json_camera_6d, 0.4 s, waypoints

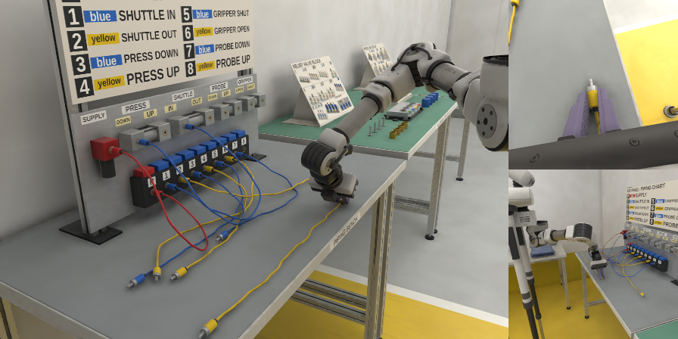R 236 78 1176, 40 46 79, 85 15 -51, 14. Base. Camera 488, -3 -94 -33
{"arm": {"position": [0.236, 0.078, 1.176], "rotation": [0.357, -0.874, 0.329, 0.846, 0.153, -0.511], "gripper": 0.014}, "base": [0.000, 0.000, 0.000]}

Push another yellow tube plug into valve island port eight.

{"arm": {"position": [0.221, 0.038, 1.181], "rotation": [0.301, -0.883, 0.361, 0.891, 0.126, -0.436], "gripper": 0.000}, "base": [0.000, 0.000, 0.000]}
